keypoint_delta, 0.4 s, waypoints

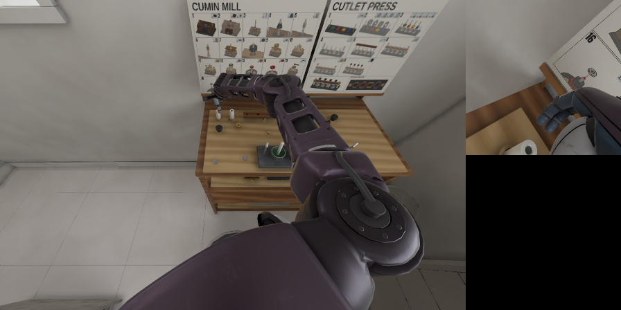R -77 517 611, 0 100 0, -34 0 94, 46, tips 13 10 104, 20 69 105, 5 69 105, -8 33 56, -18 33 50. Base. Head -30 57. Camera 610, 0 84 54, 100 0 0

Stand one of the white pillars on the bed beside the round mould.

R502524500496499510504499489t500506500i500495500m500494500r500500500l500500500 B500500500
